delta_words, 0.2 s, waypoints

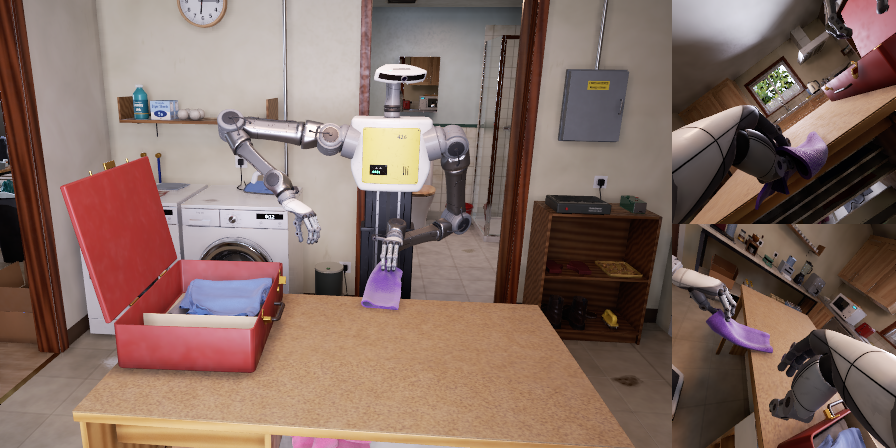R -93 541 1769, 11 99 -8, 76 -14 -64, 44, tips 14 21 134, 25 81 135, 6 81 135, -11 82 132. L 190 661 1805, -12 77 -63, 14 64 76, 0, tips 18 -45 133, 26 -61 136, 5 -62 136, -11 -54 132. Base. Camera 729, 0 27 96, 100 -1 0

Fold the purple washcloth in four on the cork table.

R right 0 open 1t500500500i500500500r500500500 L left 2 up 9 near 9 tipaway 1 close 1t505463478i495525488m500515493r500500500 B500500500
